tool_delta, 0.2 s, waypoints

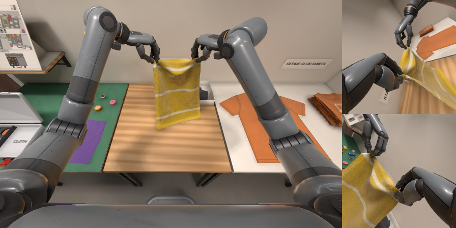R 114 299 528, -18 93 31, -55 -36 75, 2, tips 17 41 121, 25 60 125, 6 58 125, -14 42 57. L -79 298 515, 23 97 13, -84 26 -48, 0, tips 18 -44 120, 25 -60 125, 6 -59 124, -13 -53 121. Base. Head 0 53. Camera 1435, 0 80 61, 100 0 0

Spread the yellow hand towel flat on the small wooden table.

R516539476493499505498t504525488i498482493m500485491r500499501 L466512460504500502500t503479490i498519492m500508496r500499500 B500500500
